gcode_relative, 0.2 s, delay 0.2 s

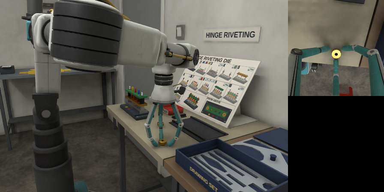R 358 -364 12, 0 0 -100, -37 -93 0, 39, tips 0 -26 199, 23 13 199, -23 13 199. Base. Camera 28 -931 356, 40 88 -27, 91 -42 0

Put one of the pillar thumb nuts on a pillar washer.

G91 G1 X0.0 Y0.0 Z0.0 A0.0 B0.0 C0.0 S31.1
M100 (thumb) 0.0 -0.6 0.0
M100 (index) -0.3 -0.1 0.0
